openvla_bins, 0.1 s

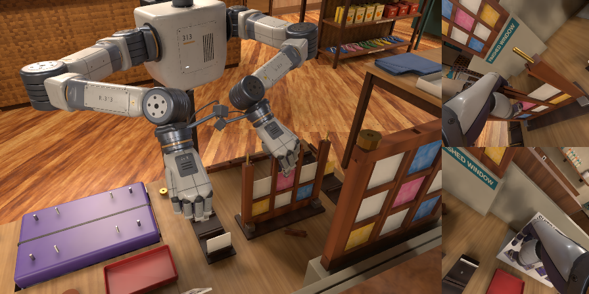R -41 132 620, 3 80 61, 38 55 -74, 3, tips 15 34 124, 16 59 125, 7 43 74, -10 40 66, -21 39 59. L 161 61 805, 30 74 60, -47 -43 77, 4, tips 15 -33 124, 15 -61 125, 7 -44 72, -10 -40 61, -22 -40 55. Base. Camera 719, -3 -80 -60

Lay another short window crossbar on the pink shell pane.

128 128 128 128 128 128 7 128 128 128 128 128 128 128 128 128 128 128 128 128 128 128 128 124 125 128 128 128 8 128 128 128 128 128 128 128 128 128 128 128 129 128 128 128 128 128 128
